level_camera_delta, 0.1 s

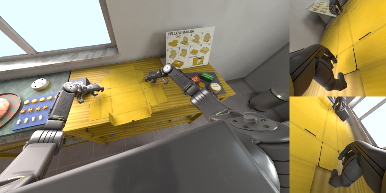R 41 608 513, -17 97 15, -98 -19 9, 16, tips 13 19 91, 14 60 92, 5 37 62, -8 34 55, -18 33 50. L -338 608 408, 7 97 21, -80 18 -58, 16, tips 14 -19 91, 14 -60 91, 5 -36 62, -8 -33 55, -18 -33 50. Base. Head -17 58. Camera 630, 0 85 53, 100 0 0

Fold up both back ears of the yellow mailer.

R495521501500500499501t500500500i500500500m500500500r500500500l501500500 L503521503500500500501t500500500i500500500m500500499r500500499l500500499 B500500500 E499499
